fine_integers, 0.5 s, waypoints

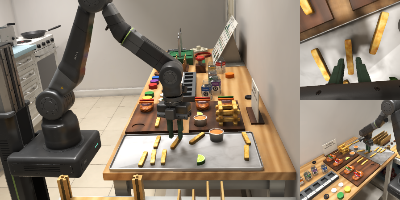R 530 -57 42, 0 0 -100, 98 -22 0, 23. Base. Camera 698 -1141 580, -21 92 -34, 98 19 -9
52969,-5680,4204,24534,19577,-35,2337,0,0,0

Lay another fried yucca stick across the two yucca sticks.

52914,-5497,1949,24607,19471,-52,2337,-19,-12,-2
